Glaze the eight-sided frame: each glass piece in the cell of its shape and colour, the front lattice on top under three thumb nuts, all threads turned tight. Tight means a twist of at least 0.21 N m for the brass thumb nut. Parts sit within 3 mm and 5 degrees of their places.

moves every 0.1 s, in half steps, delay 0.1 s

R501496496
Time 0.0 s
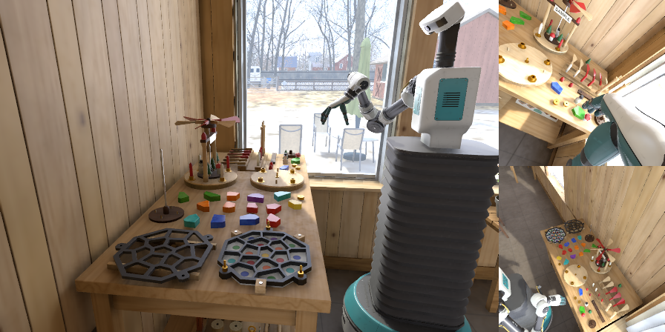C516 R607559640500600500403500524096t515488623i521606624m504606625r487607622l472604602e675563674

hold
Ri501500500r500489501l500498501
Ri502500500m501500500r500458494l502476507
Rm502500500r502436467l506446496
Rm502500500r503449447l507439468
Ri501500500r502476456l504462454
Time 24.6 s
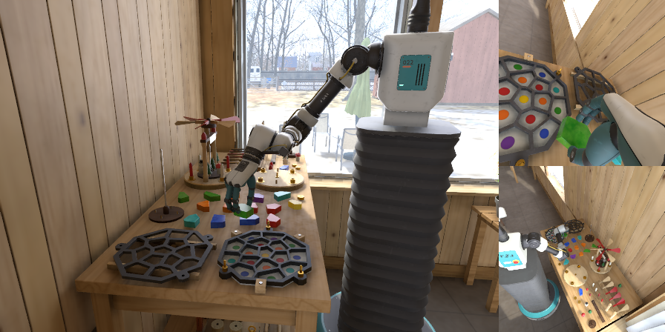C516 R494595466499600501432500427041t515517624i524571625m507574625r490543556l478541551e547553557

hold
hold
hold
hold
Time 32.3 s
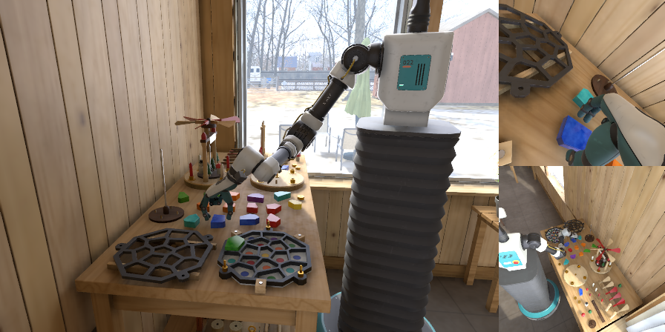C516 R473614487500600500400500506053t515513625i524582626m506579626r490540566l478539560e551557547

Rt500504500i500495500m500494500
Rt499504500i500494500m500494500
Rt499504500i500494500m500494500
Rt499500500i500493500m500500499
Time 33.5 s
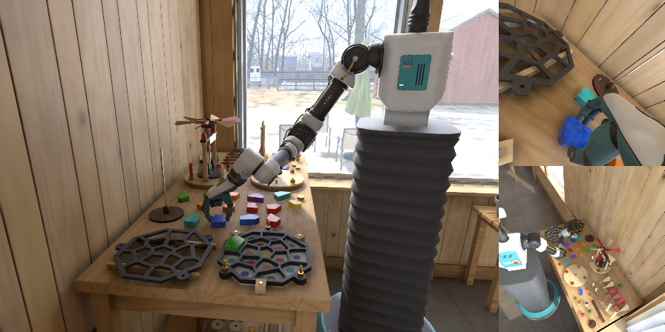C516 R473614487500600500400500506039t515517624i524571625m506571625r490540563l479539557e551557547

R512446491500482500500i499492499m499492498r500500497l500500498
R522450484500470500500r500501497l500500498
R528464478500464500500
R530480474500460500500r500501497l500501498
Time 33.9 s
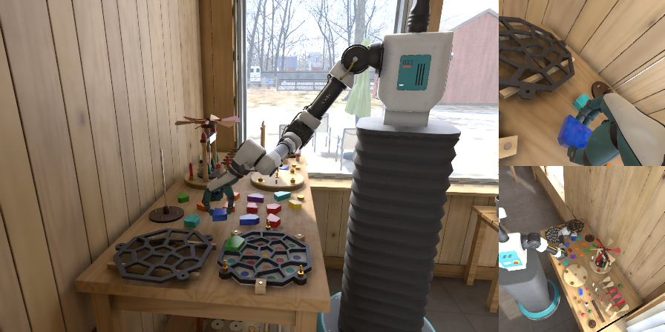C516 R475606484500600500400500493039t515517624i524571626m506571626r490541559l479539553e548555553

R530490474500458500500
R532496475500456500500
R530496474500456500500r500501499l500501499
R530496474500456500500
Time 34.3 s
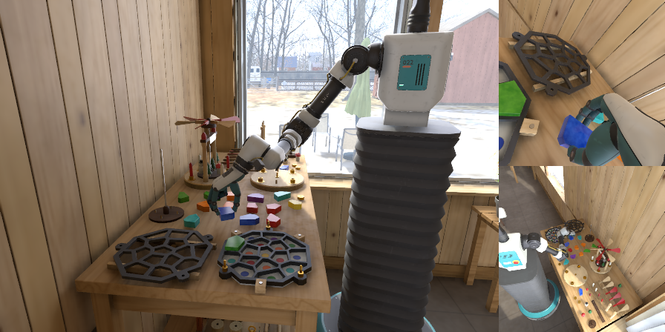C516 R481605480499600500406500466039t515517624i524571626m506571626r490541557l479540552e549554557

R530496474500458500500
R532496475498458500500m500491497r499501499l500501500
R530496474498458500500
R530496474500456500500
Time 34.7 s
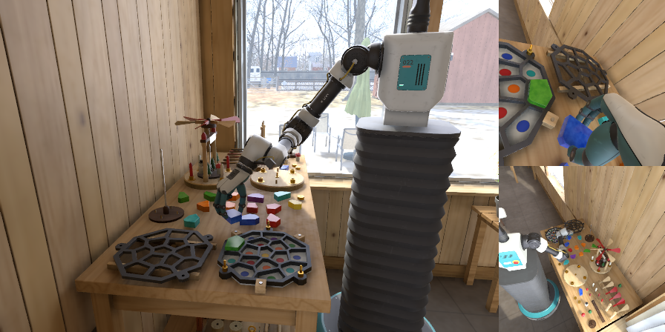C516 R486605475499600500417500445039t515517624i524571626m506571626r490542556l478541551e549554558

R530496474500456500500
R530496474500458500500
R530496474500458500500
R530496474500458500500
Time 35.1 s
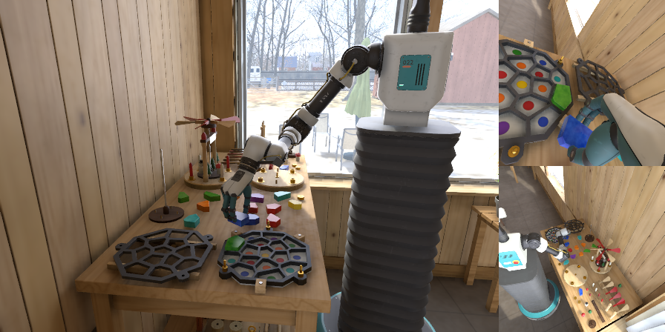C516 R491605471499600500436500423039t515517624i524571626m506571625r489543556l478542551e548553559

R530496474500456500500
R530496474500456500500
R532496475500456500500
R532496475500458498500t500515497
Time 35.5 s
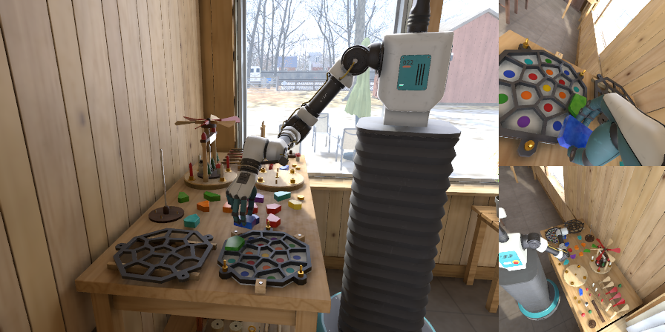C516 R497605466499600500460500408039t515517624i524571626m506571625r489543556l478542551e547553557

R530494474500458500500
R530496474500458500500
R530496474498456500500
R532498476500456498500
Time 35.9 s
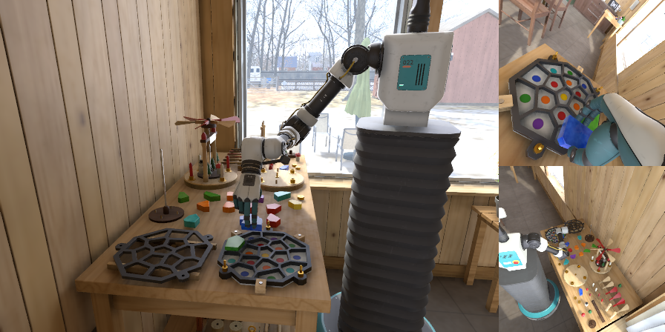C516 R503605461499600500490500400039t515517624i524571626m506571625r489543556l478542551e546553552

R530496474500456500500
R530496474500458500500
R530496474500458500500
R532496475500458500500
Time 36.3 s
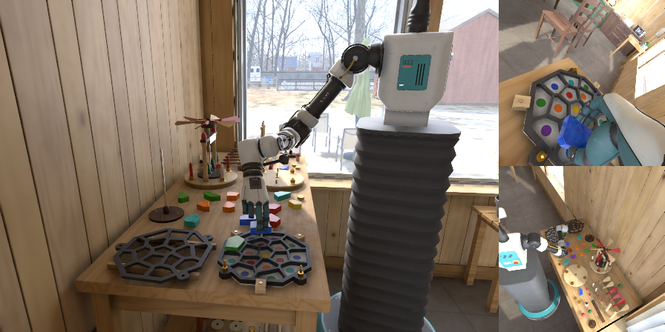C516 R508605456500600500515500401039t515517624i524571626m506571625r489543556l478542551e546554547

R532494475500456500500
R530494476500458500500
R530496476500458500500
R532496475500458500500
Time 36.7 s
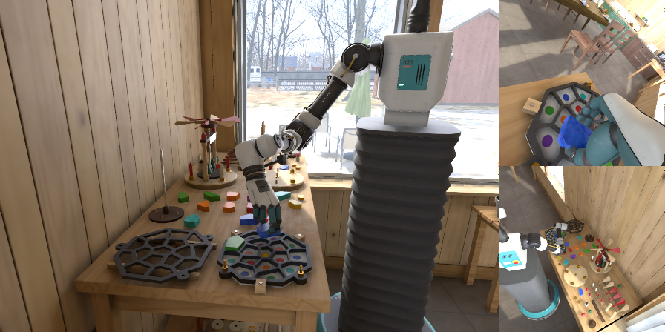C516 R513605452500600500542500409039t515517624i524571626m506571625r489543556l478542551e546554538

R532496475500456500500
R532494475500456500500
R530496476500458500500
R530496476500458500500
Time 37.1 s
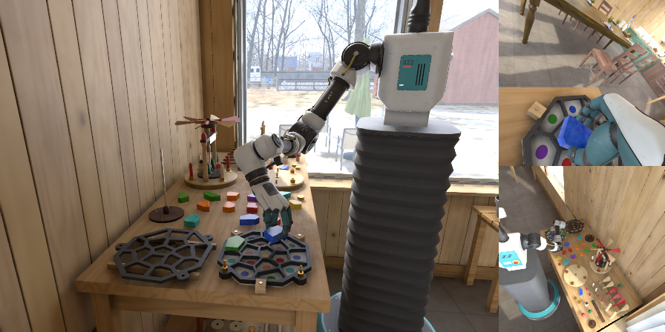C516 R519605447500600499566500425039t515517624i524571626m506571625r489543556l478542551e548555526

R530496476500458500500
R532494475500456500500
R532494476500458500500
R532496476500458500500
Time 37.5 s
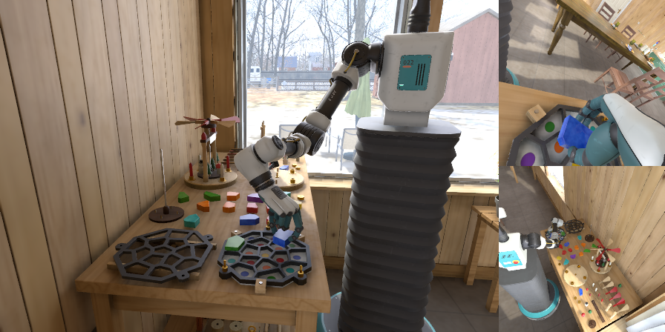C516 R525605441500600499586499449039t515517624i524571626m506571625r489543556l478542551e552552511

R532496476502458500500
R530496476502458500500
R527496480500462500500
R522502484500472500500
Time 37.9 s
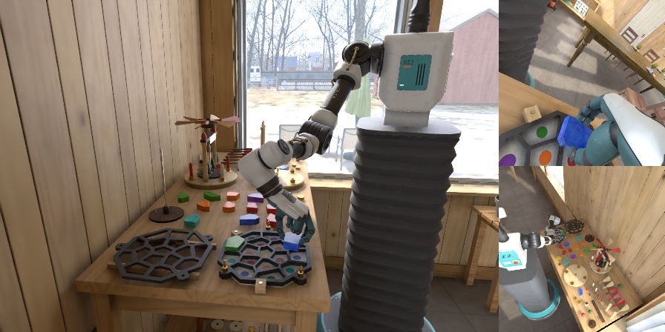C516 R530605437501600500597499474039t515517624i524571626m506571625r489543556l478542551e555547499

R517508489500480502500
R510508494
R506504499
R502498500500500500500
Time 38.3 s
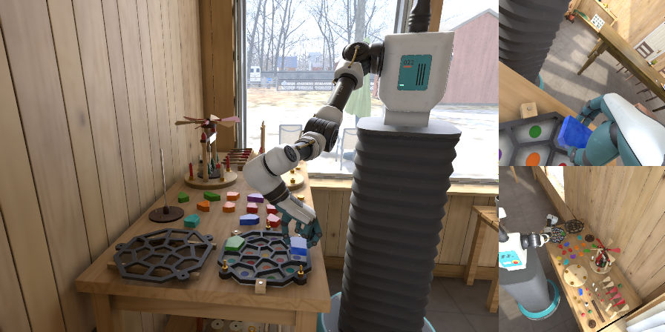C516 R533607435500600500599500486039t515517624i524571626m506571625r489543556l478542551e557545494

hold
hold
R502506502498496498500
R502516502499494496500
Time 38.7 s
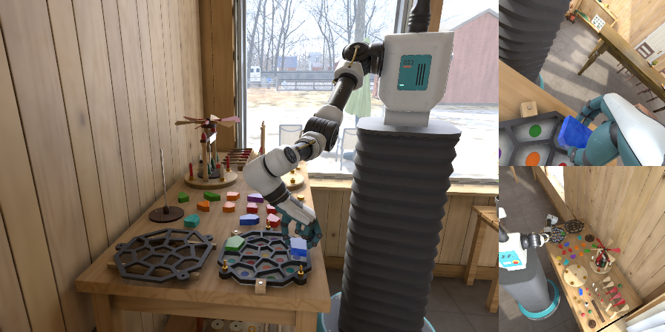C516 R533607434501600500599499486039t515517624i524571626m506571625r489543556l478542551e557545494

R503518503
R504512501
R504510501
R502510500
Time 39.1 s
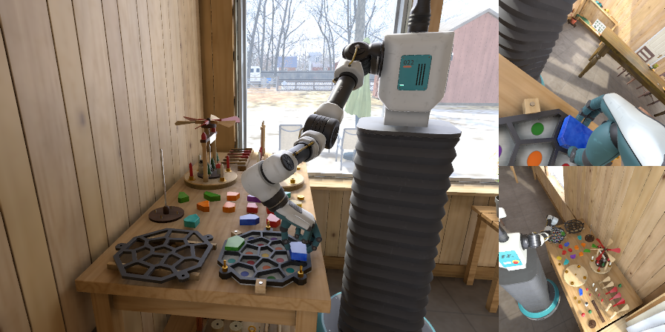C516 R533611435503600500599497489039t515517624i524571626m506571625r489543556l478542551e556542491

R502508500
R502506502
hold
Rt500516498m500491496
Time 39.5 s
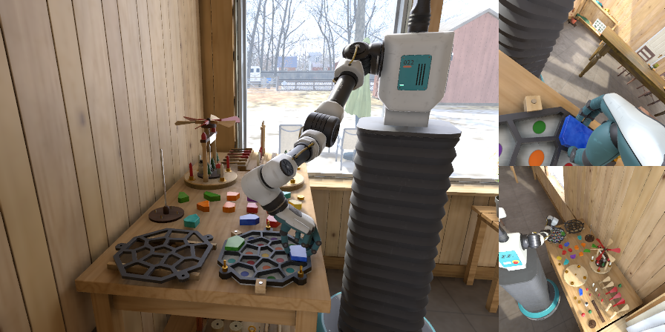C516 R533613435503600499599497489039t515517624i524571626m506571625r489543556l478542551e556540490

hold
hold
hold
hold
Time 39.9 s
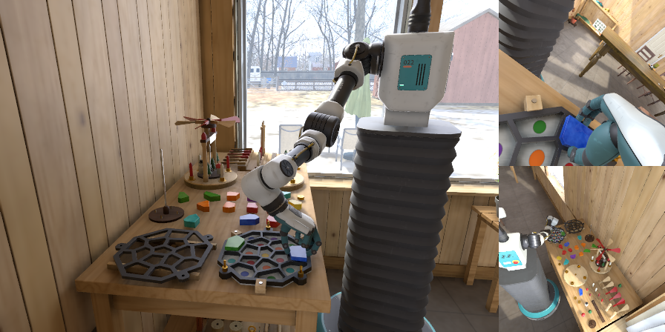C516 R533613435503600499599497489039t515517625i524571626m506571625r489543556l478542551e556540490

R503494503
hold
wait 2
Rt500508499i500497499m500495499
Rt501500500i500499500m500499500
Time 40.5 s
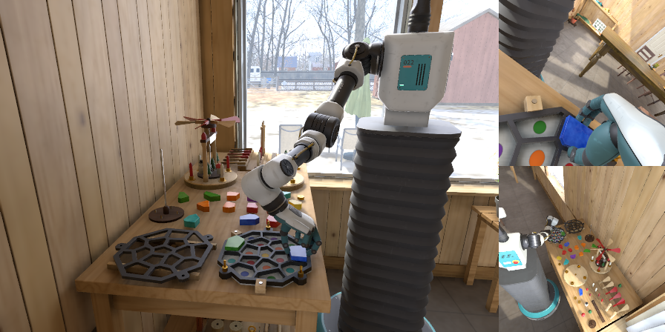C516 R533613435503600499599497489039t515516625i524571626m506571625r489543556l478542551e556541490

Rt500498500i500502500m500502500
R503492503t500496500i500504500m500504500
R503482503t500491500i500514500m500512500r500499502l500499501
R503470507m500512500r501497503l501498505
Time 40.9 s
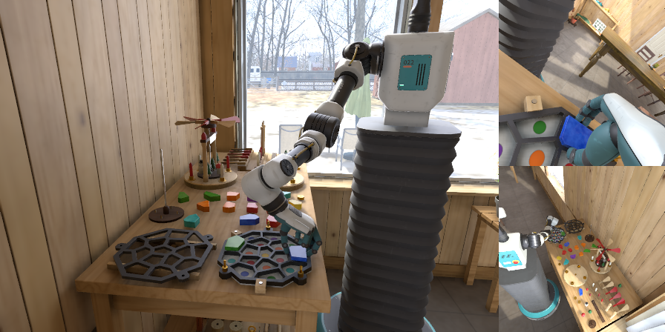C516 R533613435503600499599497489046t515513625i524574626m506574625r489543556l478542551e556542491

R501462523500498500500t500497500i500508500r500498506l500499503
R500462547500496500500m500503500r500499504l501499506
R498474580500494502500r500500503l501499504
R497486606500492502500t500501500r500500502
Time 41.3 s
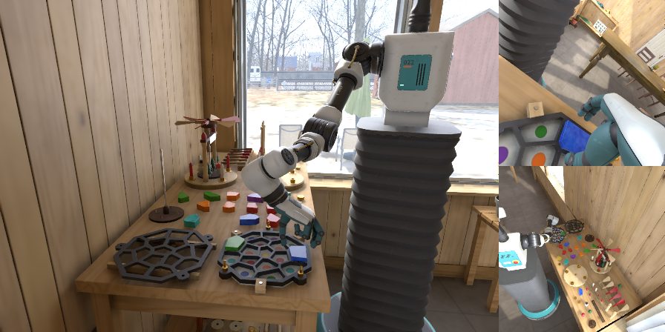C516 R532607440502600499600498490062t515508625i524585626m506584625r490540562l478540556e556550502

R497496622500490500500r500500502
R496498624500488498500r500500502l500500501
R493500620502486498500r500500502l500500501
R491498619502482500500r500500502
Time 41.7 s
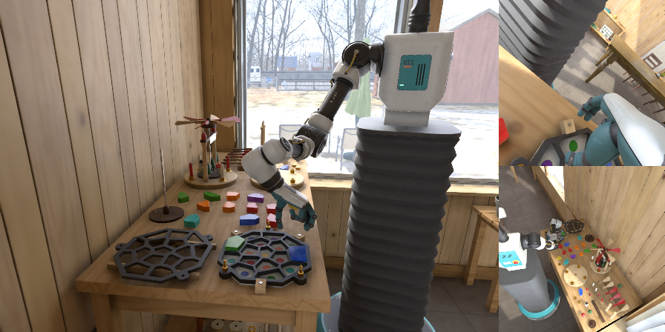C516 R531606462502600499600498497061t515509625i524585626m506584625r490540564l478539559e552556526

R488498618500476500500
R485498620500472500500r500500501
R481500619500466500500
R478500616502462500500
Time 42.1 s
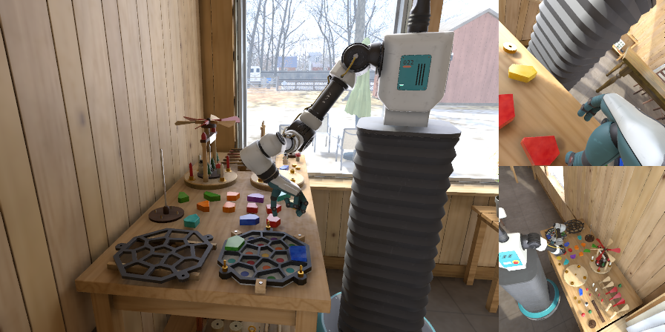C516 R529606485501600499599499513061t515509625i524585626m506584625r490540566l478539559e545553547

R476498607502460500500
R474498599502458500500
R473498590500458500500
R473500584500458500500
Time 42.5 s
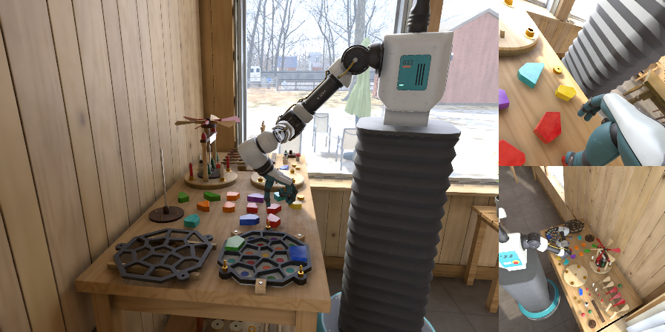C516 R524607505501600500592499539061t515509625i524585626m506584625r490540566l478539559e540545561

R468498577500460500500
R466500568502460500500
R465500564502460500500
R465500562502458500500
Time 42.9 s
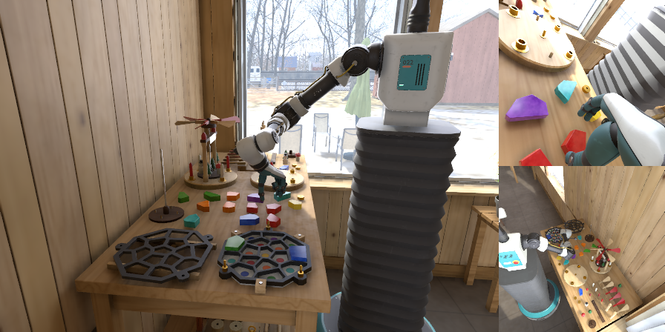C516 R517607519501600500579499562061t515509625i524585626m506584625r490540566l478539559e537539568

R465498562500458502500
R465500562500458502500
R469500556500462502500
R473498547500468500500
